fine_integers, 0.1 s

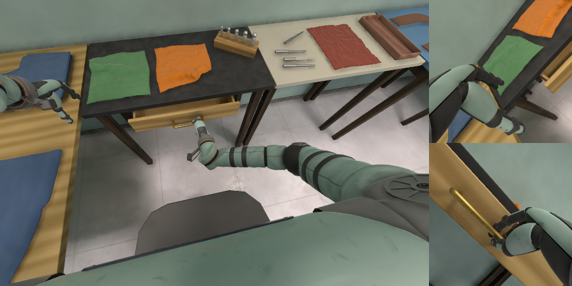R 519 -40 700, 65 3 -76, 76 3 65, 0, tips 15 41 102, 26 50 105, 3 47 105. L 494 302 949, -1 0 -100, -100 7 1, 70, tips 13 3 105, 20 -79 107, 5 -81 106. Base. Camera 132 -14 1342, 40 -12 -91, -21 -98 3
51948,-4029,69972,17760,18583,6830,0,1544,4092,10198,2558,4974,10496,301,4666,10488,49354,30174,94920,21324,-22984,-69,7018,1278,273,10456,1958,-7865,10725,515,-8145,10558,0,0,0

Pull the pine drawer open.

47533,-3766,70328,18259,19284,6089,0,1615,6010,9037,1673,3266,9723,344,3837,10041,49045,30197,95088,21348,-23003,-32,7051,1300,318,10492,2029,-8250,10508,518,-8125,10558,-25,0,-1
